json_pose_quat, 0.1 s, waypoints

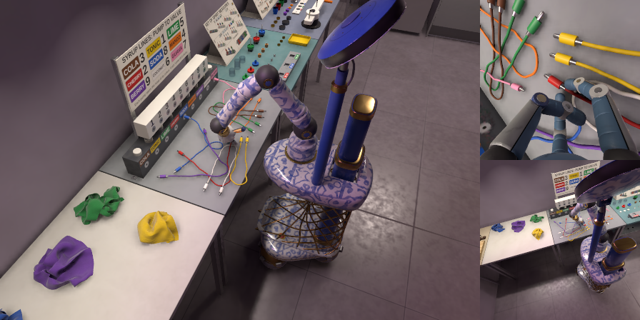R 420 37 882, 0 -55 -84, 1 84 -55, 26, tips 0 28 102, 15 9 147, -15 9 146. Base. Camera -143 1226 2169, 27 -62 -74, -92 -39 -1
{"arm": {"position": [0.420, 0.037, 0.882], "rotation": [0.001, 0.005, 0.958, -0.286], "gripper": 0.026, "thumb": [0.000, 0.028, 0.102], "index": [0.015, 0.009, 0.147], "middle": [-0.015, 0.009, 0.146]}, "base": [0.000, 0.000, 0.000]}

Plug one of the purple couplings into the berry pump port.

{"arm": {"position": [0.424, 0.045, 0.918], "rotation": [-0.016, 0.058, 0.957, -0.284], "index": [0.016, 0.008, 0.146], "middle": [-0.016, 0.009, 0.146]}, "base": [0.000, 0.000, 0.001]}
